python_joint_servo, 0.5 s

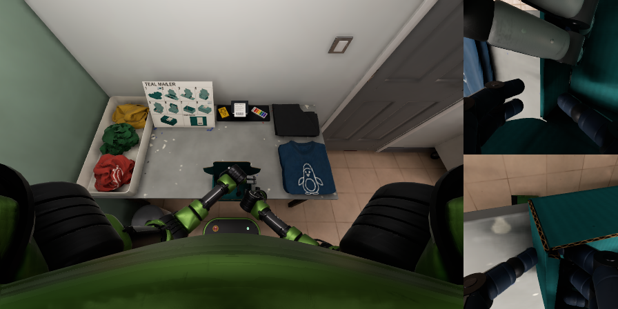R joints -43 -21 89 -36 -77 -28, 319 -107 36, 39 19 -90, -4 98 19, 3, tips 0 -10 142, 12 11 144, -12 11 145. L joints -44 -3 81 -9 -74 -43, 370 -97 81, 14 -60 -79, 10 80 -60, 34, tips 0 26 146, 12 -25 147, -12 -25 147. Torso joints 838. Base. Head 0 65. Camera 93 -1 1022, 43 0 -91, 0 -100 0
right.servo_j([-0.755, -0.363, 1.546, -0.626, -1.350, -0.481])
right.gripper.move(0.003)
right.move_thumb(0.000, -0.010, 0.142)
right.move_index(0.012, 0.011, 0.144)
right.move_middle(-0.012, 0.011, 0.145)
left.servo_j([-0.760, -0.050, 1.421, -0.162, -1.284, -0.759])
left.gripper.move(0.034)
left.move_thumb(0.000, 0.026, 0.146)
left.move_index(0.012, -0.025, 0.147)
left.move_middle(-0.012, -0.025, 0.147)
torso.move(0.838)
base.move(0.000, 0.000, 0.000)
head.move(0.002, 1.131)

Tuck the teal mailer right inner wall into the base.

right.servo_j([-0.747, -0.364, 1.547, -0.621, -1.339, -0.485])
right.gripper.move(0.000)
right.move_thumb(0.000, 0.006, 0.134)
right.move_index(0.012, -0.003, 0.137)
right.move_middle(-0.012, -0.007, 0.137)
left.servo_j([-0.763, -0.021, 1.305, -0.167, -1.198, -0.740])
left.move_thumb(0.000, 0.027, 0.146)
head.move(0.001, 1.128)
